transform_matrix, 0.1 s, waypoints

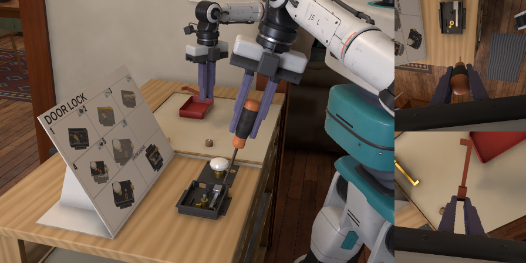R 375 -428 135, 0 1 -100, -91 -41 0, 16. L 425 131 266, 23 -7 -97, -93 29 -24, 29. Base. Camera 673 896 610, -18 -90 -40, -98 19 2
right matrix: 0.406 -0.914 -0.005 0.375 -0.914 -0.406 0.008 -0.428 -0.009 0.001 -1.000 0.135; gripper: 0.016
left matrix: -0.294 -0.927 0.234 0.425 -0.956 0.286 -0.069 0.131 -0.003 -0.244 -0.970 0.266; gripper: 0.029
base: 0.000 0.000 0.000

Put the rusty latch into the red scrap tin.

right matrix: -0.005 -1.000 0.001 0.377 -1.000 0.005 0.001 -0.497 -0.001 -0.001 -1.000 0.118; gripper: 0.000
left matrix: -0.294 -0.927 0.235 0.425 -0.956 0.286 -0.069 0.131 -0.003 -0.245 -0.970 0.266; gripper: 0.001
